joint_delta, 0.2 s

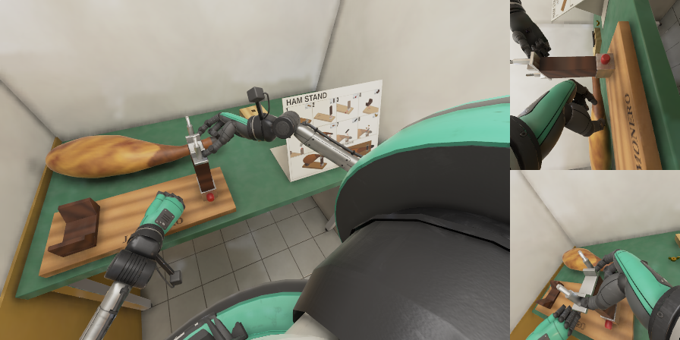R joints -5 47 0 122 68 -39 51, 470 -171 249, 19 86 -48, 98 -21 0, 44, tips 15 4 125, 15 81 125, 6 45 62, -10 43 55, -22 42 51. L joints 9 25 -48 111 -13 -32 -19, 455 -15 92, 80 8 -60, -24 95 -19, 20, tips 15 -23 124, 15 -71 125, 7 -44 74, -10 -40 66, -22 -40 59. Torso joints 328. Base. Head -36 48. Camera 84 -47 600, 50 -39 -77, -59 -81 3

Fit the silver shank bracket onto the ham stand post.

R500500500499501501499504t500497500i500504500m500500500r500499500l501500500 Lt500500500i500500500m500500500r500500500l500500500
